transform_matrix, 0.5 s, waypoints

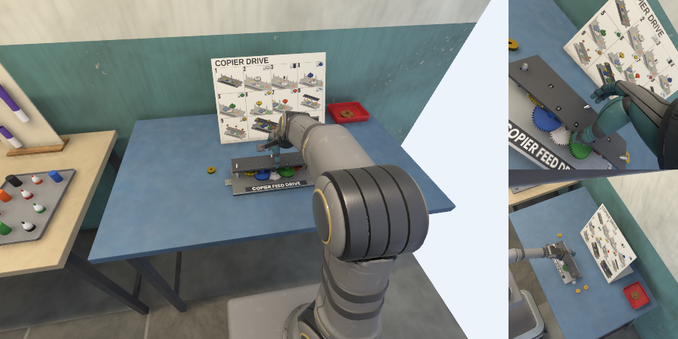R 526 -1 82, 0 0 -100, 100 -1 0, 68, tips 12 -1 105, 20 79 105, 5 79 105. Base. Head -9 47. Camera 19 146 573, 68 -11 -73, -16 -99 0
matrix: 0.009 1.000 0.000 0.526 1.000 -0.009 0.002 -0.001 0.002 0.000 -1.000 0.082; gripper: 0.068; thumb: 0.012 -0.001 0.105; index: 0.020 0.079 0.105; middle: 0.005 0.079 0.105
base: 0.000 0.000 0.000
head: -0.161 0.814

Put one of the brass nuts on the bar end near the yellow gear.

matrix: 0.009 1.000 -0.001 0.527 1.000 -0.009 0.000 0.005 0.000 -0.001 -1.000 0.094; gripper: 0.066; thumb: 0.012 0.001 0.105; index: 0.020 0.076 0.105; middle: 0.005 0.076 0.105
base: 0.000 0.000 -0.001
